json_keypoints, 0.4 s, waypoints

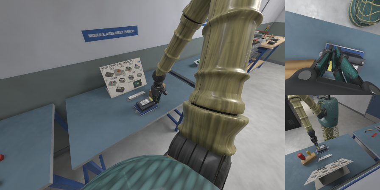R 444 -519 951, 1 -2 -100, 23 97 -2, 8. Base. Head -43 42. Camera 111 -58 1514, 54 -51 -67, -68 -73 0
{"arm": {"points": [443.7, -516.7, 1070.9, 441.3, -532.9, 951.2, 447.6, -506.1, 950.6]}, "base": [0.0, 0.0, 0.000], "head": [-0.751, 0.734]}

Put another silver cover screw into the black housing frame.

{"arm": {"points": [442.9, -517.0, 1047.2, 441.3, -529.5, 927.5, 445.9, -510.1, 927.1]}, "base": [0.0, 0.1, 0.000], "head": [-0.749, 0.734]}
